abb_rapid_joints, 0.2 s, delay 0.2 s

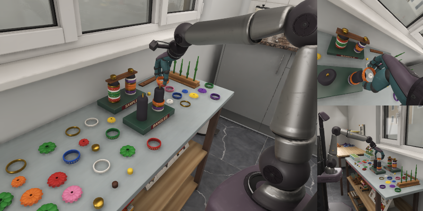R joints -2 13 5 93 -16 39 24, 587 45 178, -1 0 -100, 99 -14 -1, 48, tips 15 15 124, 21 77 126, 4 80 126, -12 73 121, -28 75 109. Torso joints 468. Base. Camera -56 505 536, 69 -49 -53, -54 -84 8
MoveAbsJ [-2.1,13.0,4.9,93.3,-15.6,39.0,23.9], vmax, fine, tool0;
g_MoveTo 48.2;
Set_thumb [15.3,15.0,124.4];
Set_index [21.4,76.8,125.5];
Set_middle [3.6,79.6,125.6];
Set_ring [-12.1,73.3,121.2];
Set_little [-27.9,74.7,109.4];
Set_torso [467.6];
Set_base [0.0,0.0,0.0];

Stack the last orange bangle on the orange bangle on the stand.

MoveAbsJ [-3.5,13.4,4.9,93.4,-16.9,38.7,25.7], vmax, fine, tool0;
g_MoveTo 33.5;
Set_thumb [15.2,18.3,124.5];
Set_index [21.3,74.4,125.3];
Set_middle [3.6,78.2,125.3];
Set_ring [-12.1,72.8,121.1];
Set_little [-27.8,75.0,109.4];
Set_base [0.0,-0.1,0.0];
